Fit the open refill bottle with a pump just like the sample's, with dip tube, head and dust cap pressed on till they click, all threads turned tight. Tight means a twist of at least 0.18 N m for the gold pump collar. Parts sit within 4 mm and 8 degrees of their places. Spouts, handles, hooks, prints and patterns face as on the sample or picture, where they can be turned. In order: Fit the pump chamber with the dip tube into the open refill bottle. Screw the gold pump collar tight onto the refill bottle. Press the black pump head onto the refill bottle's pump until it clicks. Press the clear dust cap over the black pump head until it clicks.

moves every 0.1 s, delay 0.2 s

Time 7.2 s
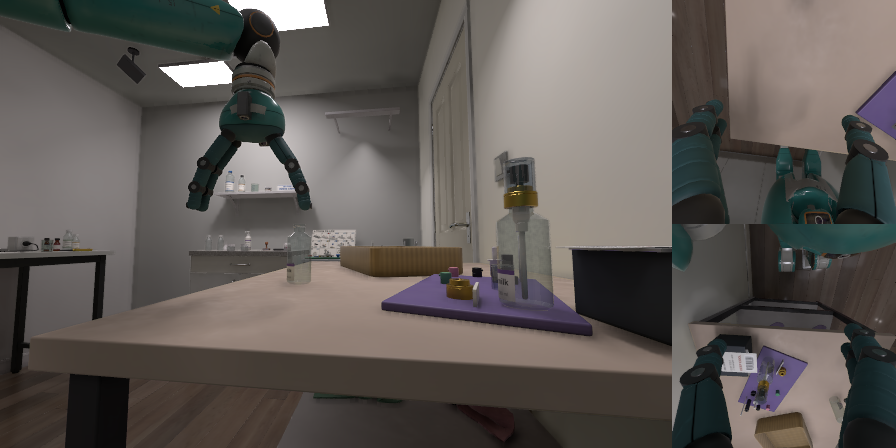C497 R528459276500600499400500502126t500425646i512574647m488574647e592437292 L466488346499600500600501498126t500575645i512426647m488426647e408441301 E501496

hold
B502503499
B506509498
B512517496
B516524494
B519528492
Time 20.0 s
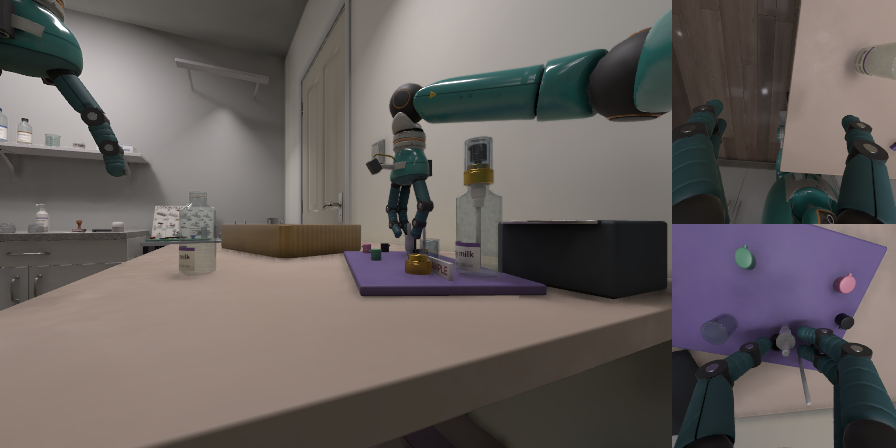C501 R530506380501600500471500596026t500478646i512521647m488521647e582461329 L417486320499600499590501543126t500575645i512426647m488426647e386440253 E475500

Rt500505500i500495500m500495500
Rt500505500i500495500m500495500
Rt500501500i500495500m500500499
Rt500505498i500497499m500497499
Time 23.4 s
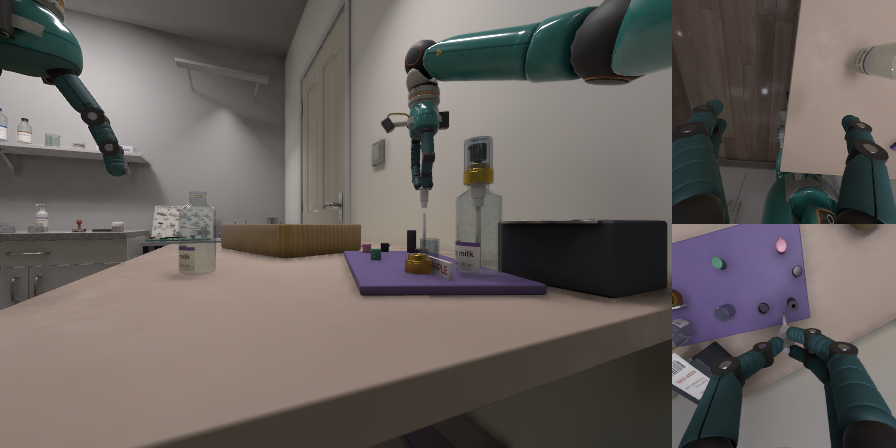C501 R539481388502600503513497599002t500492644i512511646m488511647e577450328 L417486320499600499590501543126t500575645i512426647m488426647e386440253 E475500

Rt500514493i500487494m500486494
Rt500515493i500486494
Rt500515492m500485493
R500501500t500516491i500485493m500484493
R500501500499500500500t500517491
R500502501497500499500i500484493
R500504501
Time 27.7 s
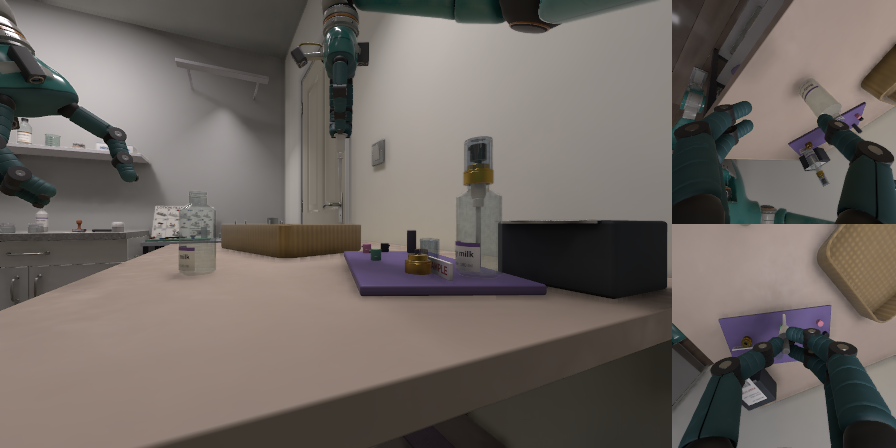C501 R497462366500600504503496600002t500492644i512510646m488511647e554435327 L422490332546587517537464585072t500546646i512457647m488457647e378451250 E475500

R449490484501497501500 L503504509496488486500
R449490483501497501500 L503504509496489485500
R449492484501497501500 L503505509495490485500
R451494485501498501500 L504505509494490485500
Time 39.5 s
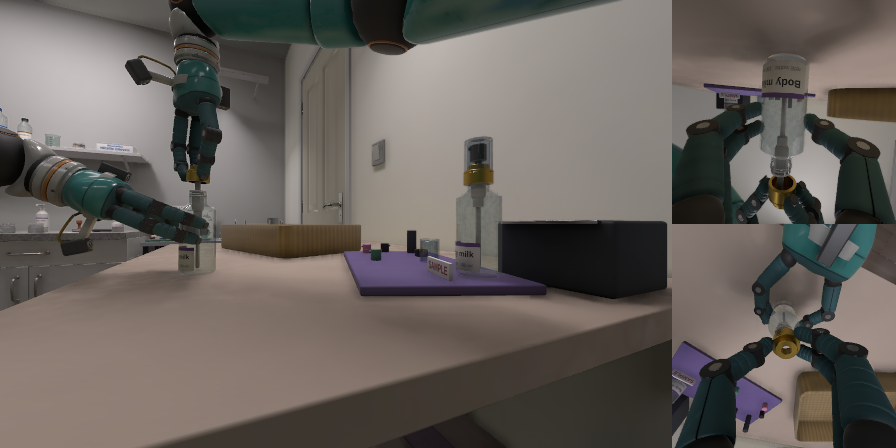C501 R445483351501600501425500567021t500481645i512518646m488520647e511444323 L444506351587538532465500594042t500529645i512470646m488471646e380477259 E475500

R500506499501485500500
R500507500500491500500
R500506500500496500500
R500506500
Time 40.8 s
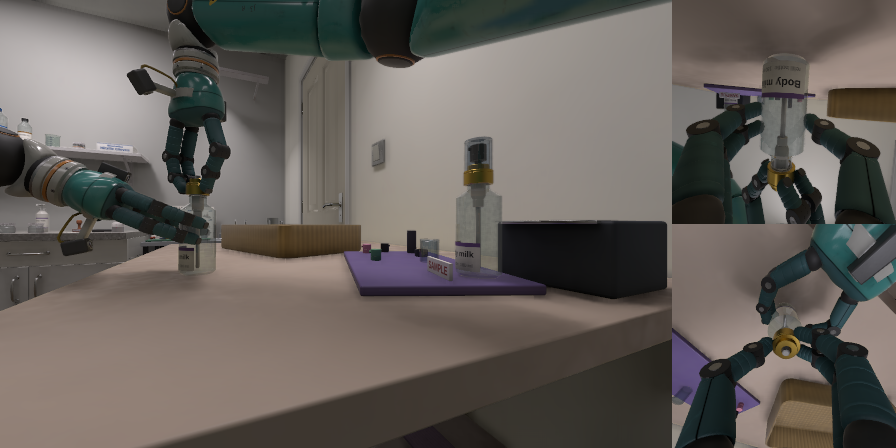C501 R445488350501600502413500549021t500481645i512518646m488520647e514447325 L444506351587538532465500594042t500529645i512470646m488471646e380477259 E475500

R499500500500552500500
R499500500500552500500
R499500500500552501500e501494498
R499500501500552501500
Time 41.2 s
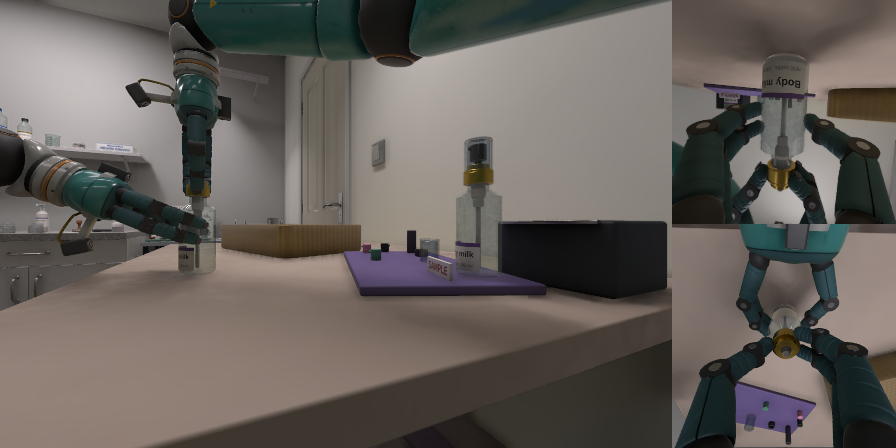C501 R445489350500600501463500593021t500481645i512518646m488520646e513446325 L444506351587538532465500594041t500529645i512470646m488471646e380477259 E475500

R500500501500552500500
R499500501500552500500
R499500500500552501500
R500500500500553501500
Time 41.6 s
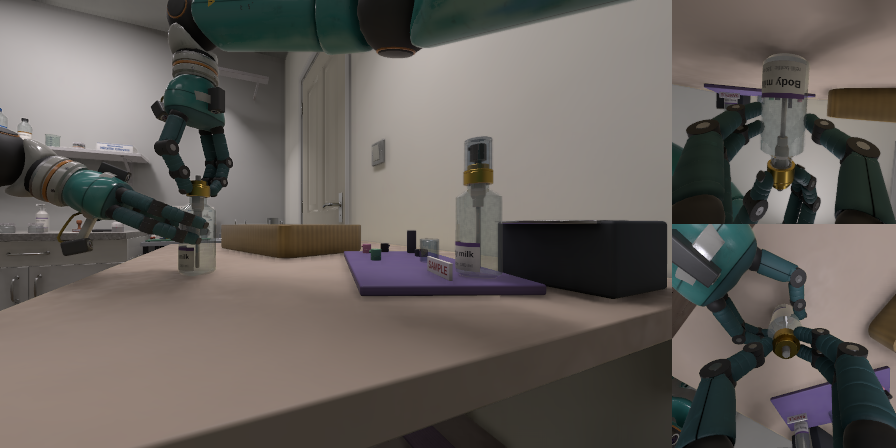C501 R445489351501600501538499592021t500481645i512518646m488520646e513445324 L444506351587538532465500594041t500529645i512470646m488471646e380477259 E475500

R500500501500553501500
R500500501500552500500
R500500500500552500500
R500500500500552500500e500493496
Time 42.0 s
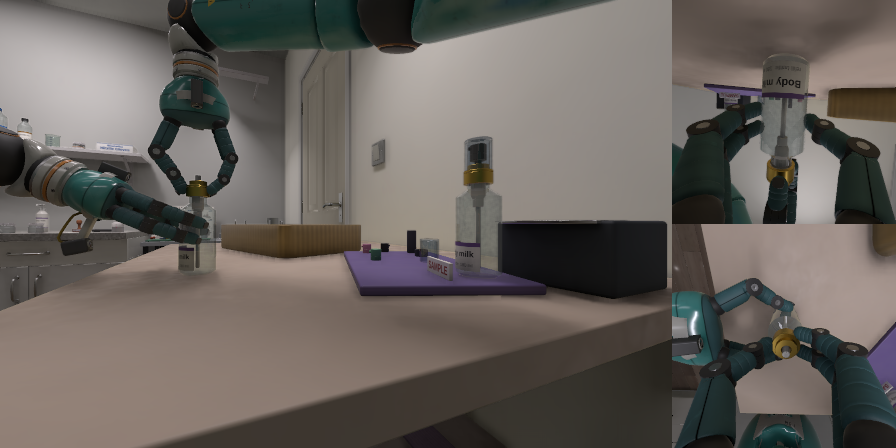C501 R444489351500600501592500539021t500481645i512518646m488520646e513444323 L444506351587538532465500594041t500529645i512470646m488471646e380477259 E475500

R501500501500553501500
R500500500500553501500
R501500500500552500500
R500500500500552500500
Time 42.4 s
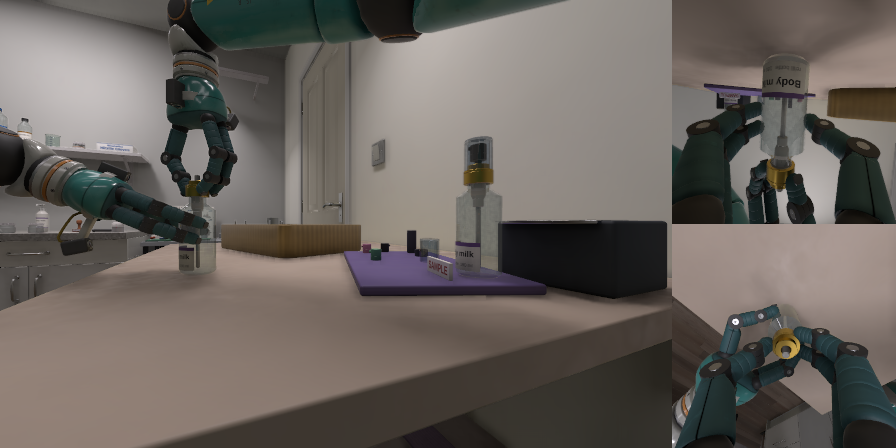C501 R445489351500600501593500463021t500481645i512518646m488520646e513441322 L444506351587538532465500594041t500529645i512470646m488471646e380477259 E475500

R500500500500552501500
R501500500500552501500
R501500500500552500500
R501500499500552500500
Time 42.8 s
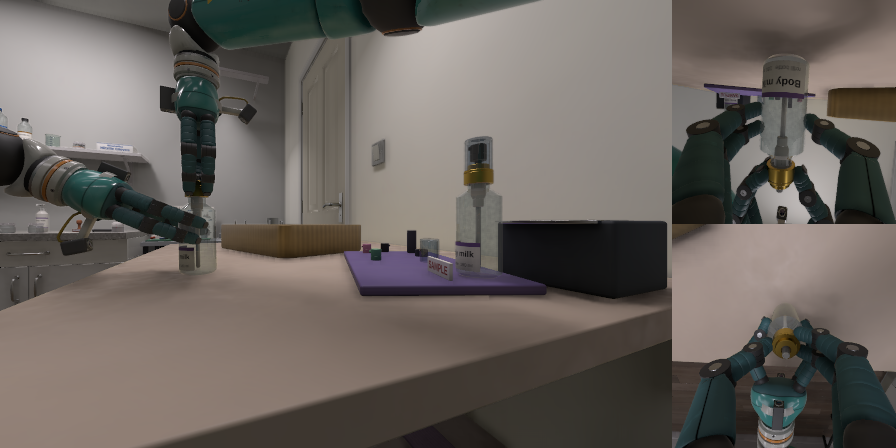C501 R445489351500600501540501408021t500481645i512518646m488520646e513440322 L444505351587538532465500594041t500529645i512470646m488471646e380477259 E475500

R500500499500553501500e500492496
R500500499500553501500
R500500499499553500500
R500500499499552500500
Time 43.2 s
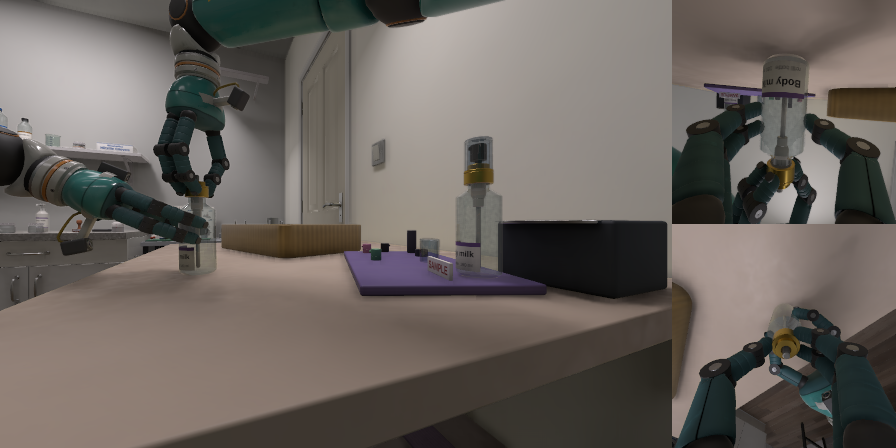C501 R445489351500600501465501407021t500481645i512518646m488520646e514438321 L444505351587538532465500594041t500529645i512470646m488471646e380477259 E475500

R500500499500552500500
R500500499500552501500
R499500499500549501500
R500500500500531500500t500519492i500485494m500483494
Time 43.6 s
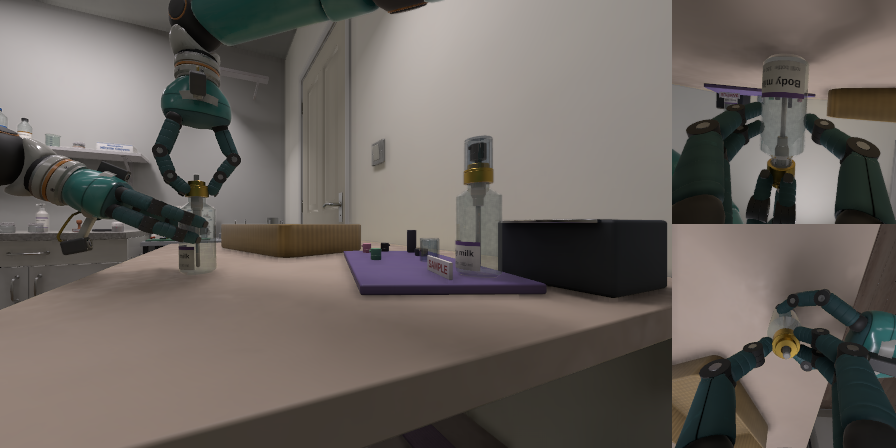C501 R445489351501600500413501450021t500481645i512518646m488520646e513435319 L444505351587538532465500594041t500529645i512470646m488471646e380477259 E475500

R500499500500511500500t500518493i500486495m500484495
hold
hold
R500500500t500514495i500489496m500487496
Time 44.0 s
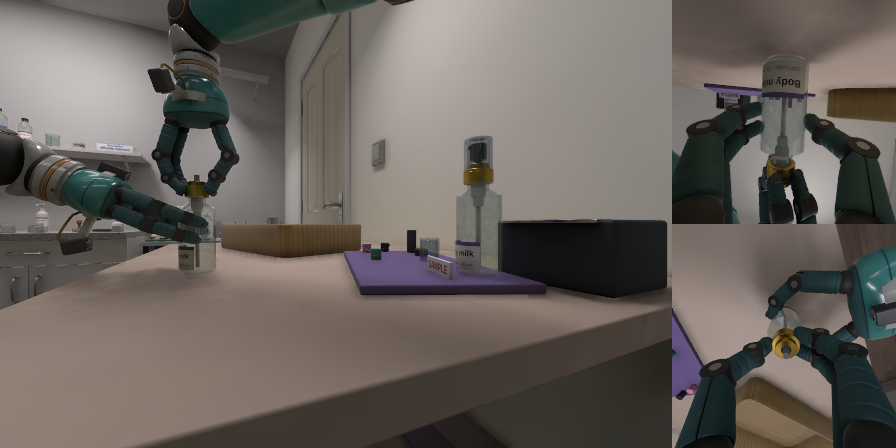C501 R445489351501600501400501504021t500481645i512518646m488520646e513434318 L444505351587538532465500594041t500529645i512470646m488471646e380477259 E475500

Rt500505499i500496499m500496499
R500500500500499500500t500499500i500501500m500501500
R500501500500498500500t500498500i500502500m500502500
R500501500500492500500t500497500i500503500m500503500
R499501501500484500500t500497500i500504500m500504500
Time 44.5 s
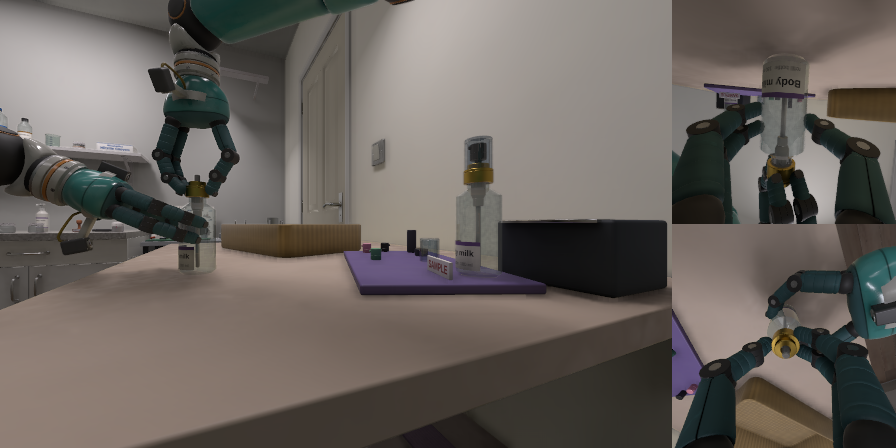C501 R445489351500600501400500504024t500479646i512519646m488521647e513434318 L444505351587538532465500594041t500529645i512470646m488471646e380477259 E475500

R499500501500468500500t500496499i500505500m500505500
R500500501500454500500m500503500
R500500501500448499500t500498500m500501500
R500501501500446499500
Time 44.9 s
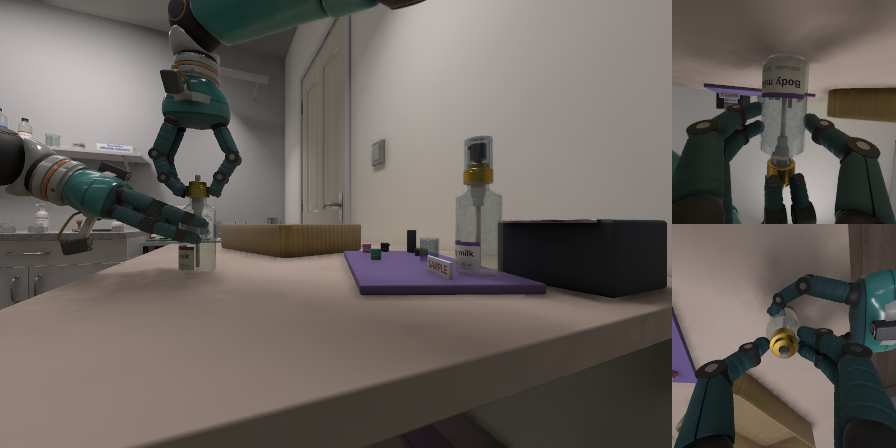C501 R445489351500600501403500477032t500475646i512523646m488525647e513435319 L444505351587538532465500594041t500529645i512470646m488471646e380477259 E475500

R499500500500446499500i500501500e499503501
R500500500500446500500 Lm500522493
R500500500500446500500
R500501501500446500500
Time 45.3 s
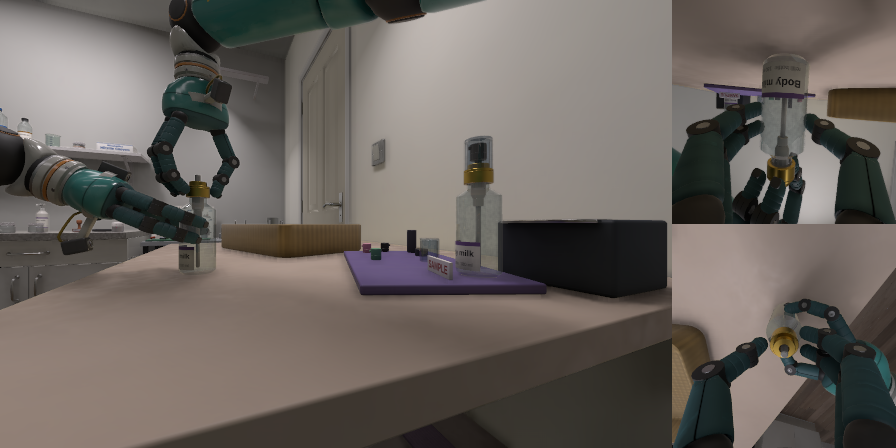C501 R445489351501600501447501415035t500473646i512525646m488526647e513438320 L444505351587538532465500594041t500529645i512470646m488471646e380477259 E475500

R499500500500446499500
R499500500500446499500
R499500500501446500500
R500500500500445500500
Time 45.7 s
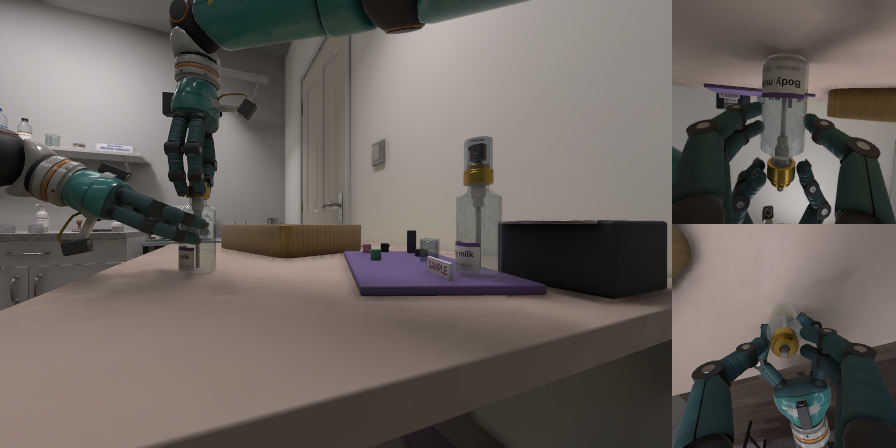C501 R445489351500600500525500403036t500473646i512526646m488526647e513440322 L444506351587538532465500594041t500529645i512470646m488471646e380477259 E475500

R500500499500446500500
R500500499500446500500
R500500500500446499500
R500500500500446499500e500501499
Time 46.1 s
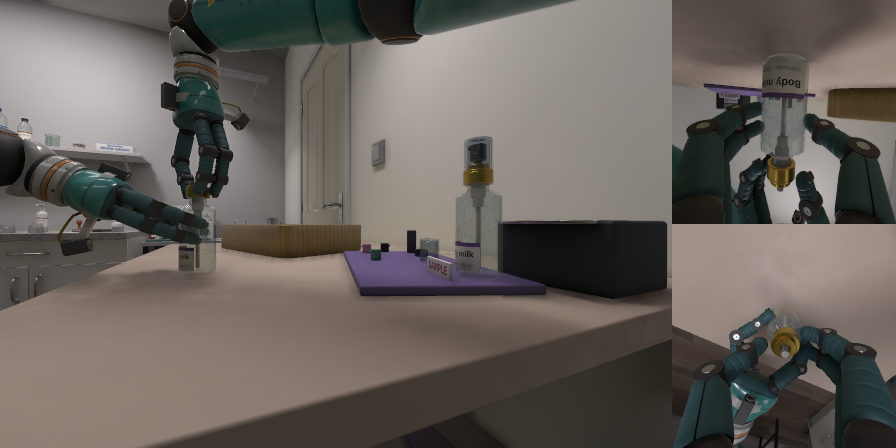C501 R445489351500600500587500451036t500473646i512526646m488526647e513442323 L444506351587538532465500594041t500529645i512470646m488471646e380477259 E475500

R500500499500446500500
R500500499500446500500
R500501500500446500500
R500500500500446500500
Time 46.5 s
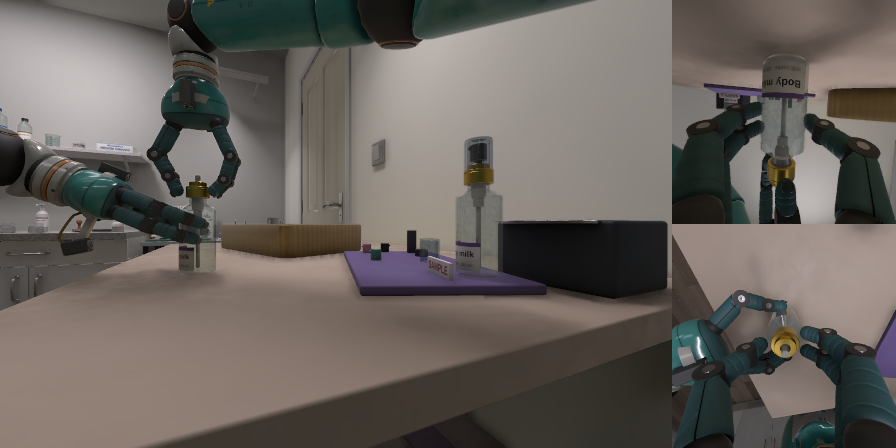C501 R445489351500600500596499528036t500473646i512526646m488526647e513443323 L444506351587538532465500594041t500529645i512470646m488471646e380477259 E475500

R501499500500446500500
R501500500500446500500
R501501500501446500500
R500500500501446499500
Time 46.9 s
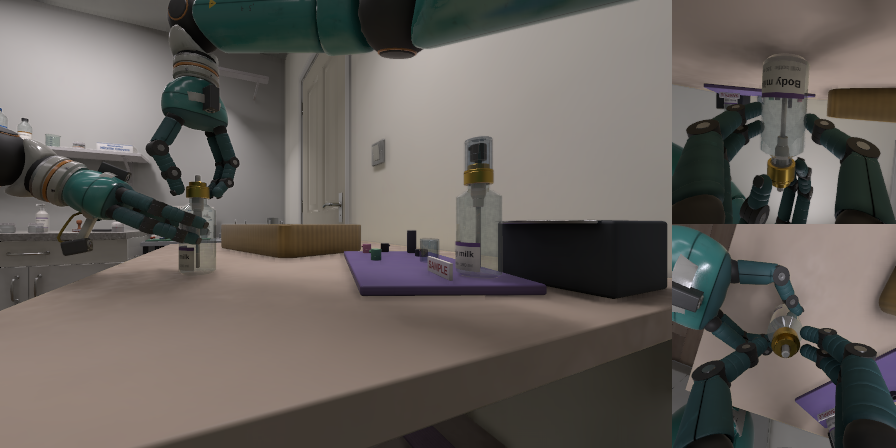C501 R445489351500600500546500589036t500473646i512526646m488526647e513445324 L444506351587538532465500594041t500529645i512470646m488471646e380477259 E475500

R500500500500446499500
R500500500500446499500
R501500500500446500500
R501500500500450500500
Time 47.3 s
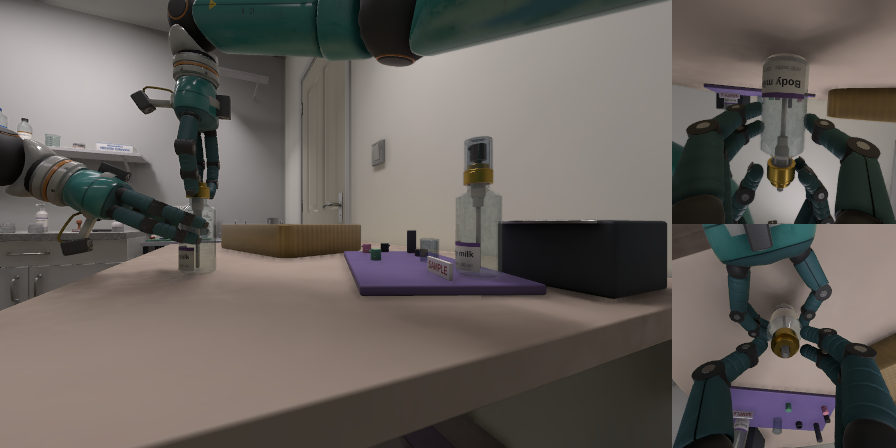C501 R445489351500600501468500595036t500473646i512526646m488526647e513447325 L444506351587538532465500594041t500529645i512470646m488471646e380477259 E475500

R500500501500469500500
R500500501500488499500
R500500500
R500500499500500500500
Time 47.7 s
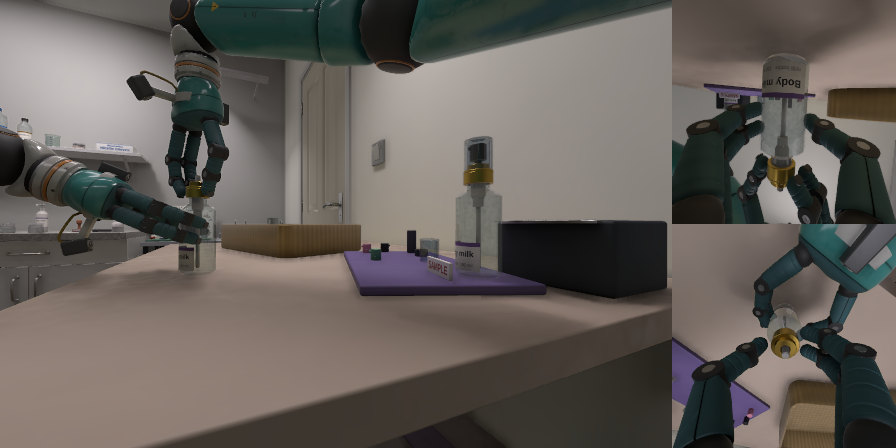C501 R445489351500600501416499555036t500473646i512526646m488526647e514448325 L444506351587538532465500594041t500529645i512470646m488471646e380477259 E475500

hold
hold
R500500500500501500500t500504500i500496500m500495500
Rt500505500
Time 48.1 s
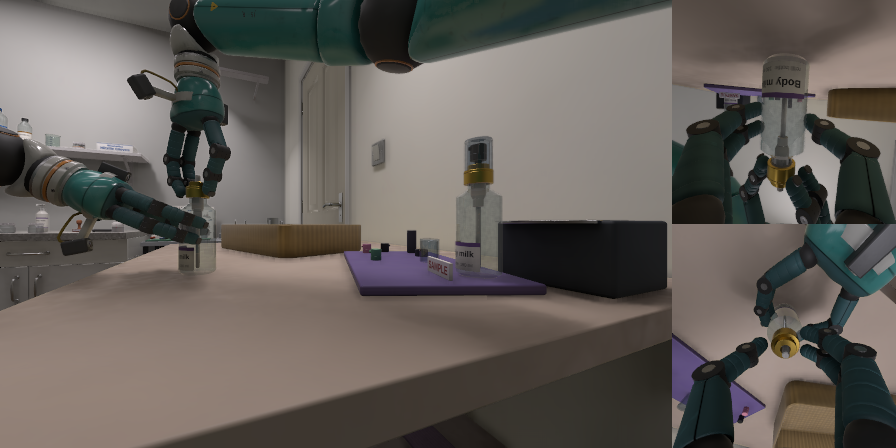C501 R445489351500600501415500553036t500473646i512526646m488526647e514448325 L444506351587538532465500594041t500529645i512470646m488471646e380477259 E475500

Rt500505500i500496500m500495500
R500500500500501500500t500505500i500496500m500494500
Rt500505500i500496500m500494500
R500500500500505500500t500500499i500496501m500499500e500496499
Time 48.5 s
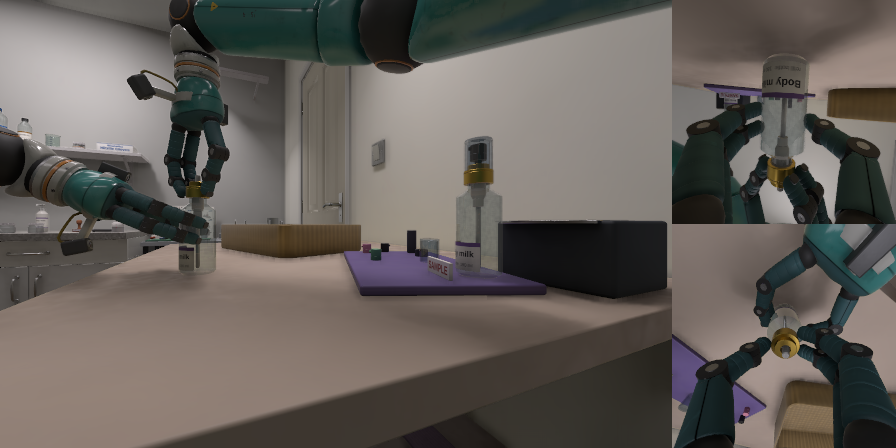C501 R445489351500600501416500554027t500477646i512522646m488522647e514448325 L444506351587538532465500594041t500529645i512470646m488471646e380477259 E475500

R500501500500522500500t500502499i500499500m500497499
R499501500500541500500t500512495i500493497m500490496
R499501500500551501500t500522492i500487495m500483494
R499500500500555501500i500487495
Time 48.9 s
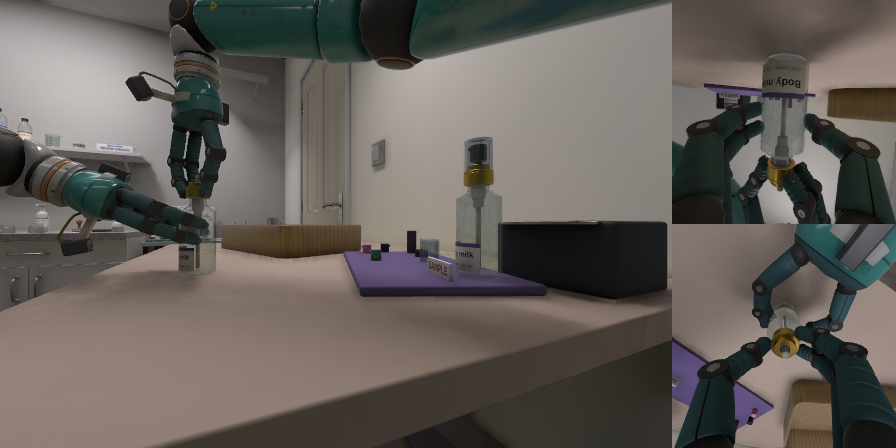C501 R445490351500600501425500566025t500478646i512519647m488520647e514447325 L445506351587538532465500594041t500529645i512470646m488471646e380477259 E475500

R500500500500555501500t500520492i500486495m500483494
R500500500500555500500t500518492i500487495m500484494
R500500500500555500500
R499500500500556501500e498494498
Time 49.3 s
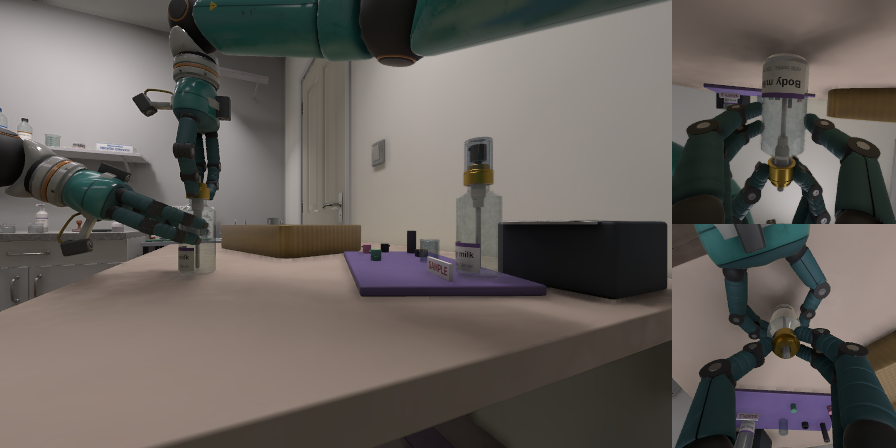C501 R445490351500600501493499600021t500481645i512519646m488519647e514446325 L444506351587538532465500594041t500529645i512470646m488471646e380477259 E475500

R499500500500555501500t500521491i500485494m500482493
R500500500500555501500t500518493i500487495m500484494
R500500500499555500500
R500500501499556500500
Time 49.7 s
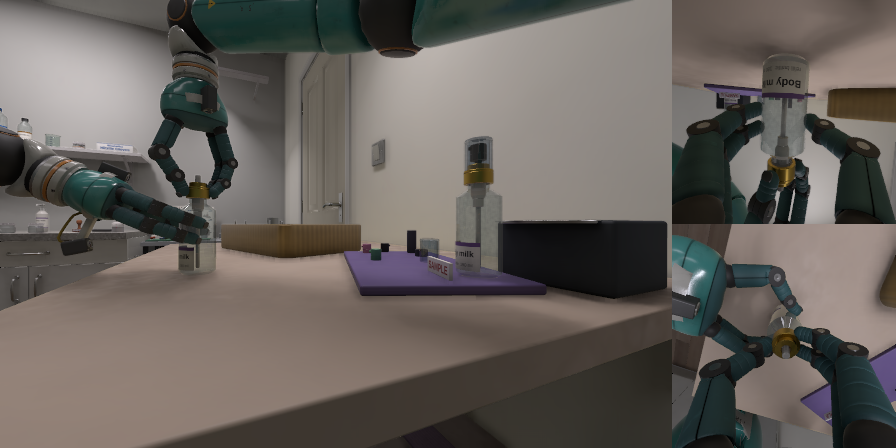C501 R445490351500600501568499573021t500481645i512519646m488519647e513444324 L444506351587538532465500594041t500529645i512470646m488471646e380477259 E475500

R499500500500555501500
R500500500501555501500
R500500500500555500500e500493496
R500500500499555500500
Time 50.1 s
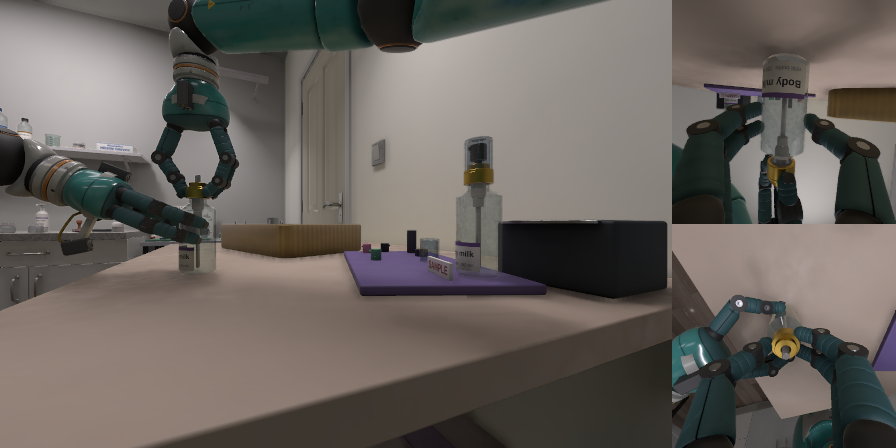C501 R445490351500600500600500500021t500481645i512519646m488519647e513443323 L445506351587538532465500594041t500529645i512470646m488471646e380477259 E475500

R500500500500555500500
R500500500500555501500
R500500500500555501500
R501501500500555500500
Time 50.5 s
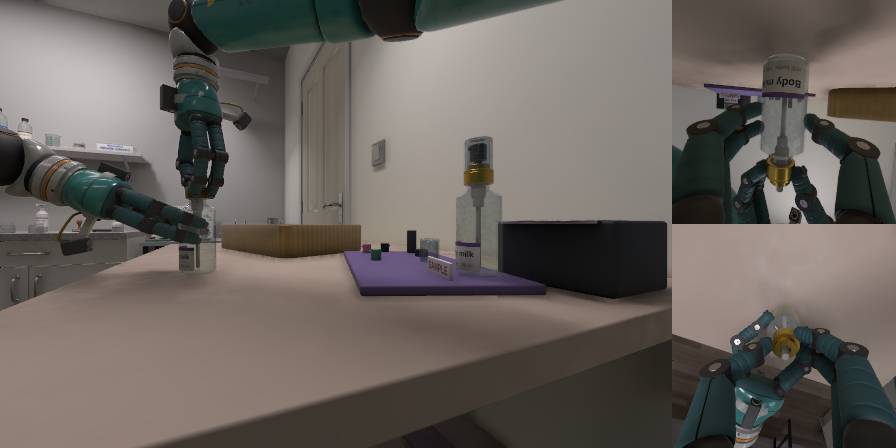C501 R445490351501600501568500427021t500480645i512519646m488519647e513441322 L444506351587538532465500594041t500529645i512470646m488471646e380477259 E475500

R500500499500555500500
R500500499500554501500t500521491i500485495m500482494
R500500500500546501500t500524490i500483494m500480493
R501500500499537500500t500519493i500487496m500484495e499494496
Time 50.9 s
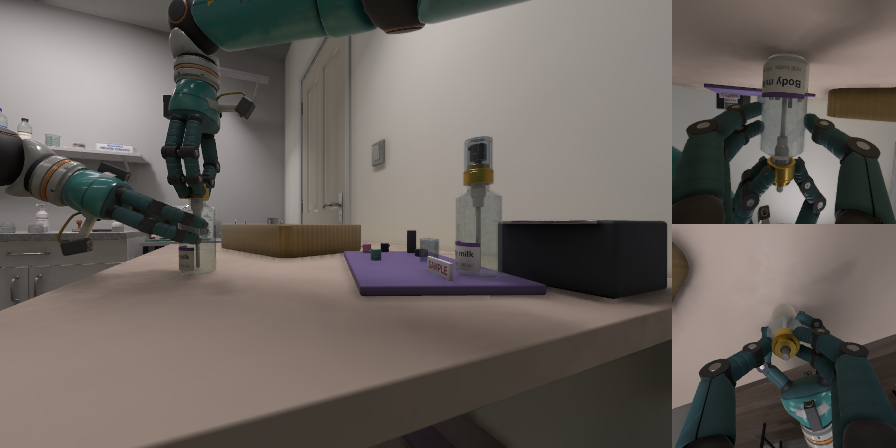C501 R445490351501600501504501400021t500480645i512518646m488519647e513439321 L444506351587538532465500594041t500529645i512470646m488471646e380477259 E475500

R500500500499526500500
R499500500500517500500m500484494
R500501500500509500500t500521491i500485494m500482493
Rt500524489i500483493m500480492
